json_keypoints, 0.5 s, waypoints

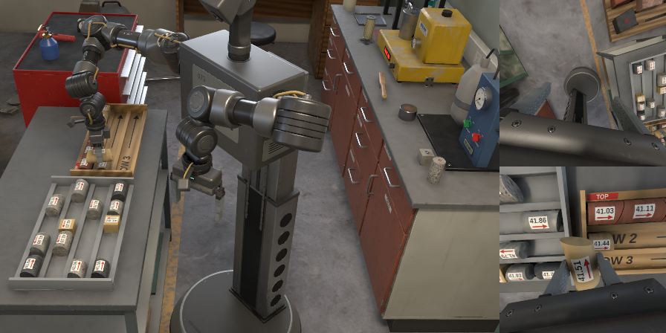R 296 -458 947, 0 1 -100, -49 -87 -1, 47. L 385 246 1242, 0 0 -100, 34 -94 0, 110. Base. Camera 978 1039 2128, -55 -57 -61, -75 66 5
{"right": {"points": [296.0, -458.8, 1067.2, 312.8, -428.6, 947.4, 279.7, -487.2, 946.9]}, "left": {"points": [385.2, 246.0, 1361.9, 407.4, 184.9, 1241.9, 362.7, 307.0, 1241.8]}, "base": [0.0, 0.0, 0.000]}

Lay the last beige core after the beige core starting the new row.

{"right": {"points": [262.6, -495.6, 1067.2, 286.3, -487.0, 947.3, 240.0, -503.7, 947.0]}, "left": {"points": [385.3, 246.5, 1361.8, 406.5, 184.8, 1242.0, 363.7, 307.6, 1241.6]}}
